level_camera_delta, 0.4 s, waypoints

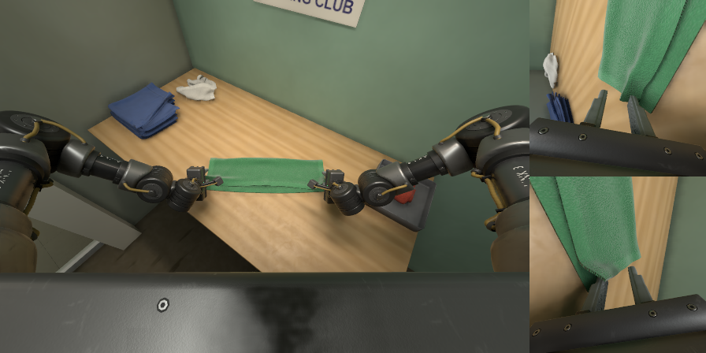R 235 636 398, 0 67 74, 1 -74 67, 34. L -231 630 407, 0 67 75, 0 75 -67, 34. Base. Head 0 57. Camera 1533, 0 84 54, 100 0 0

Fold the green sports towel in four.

R500499479500500500500 L500499479499500500500 B500500500
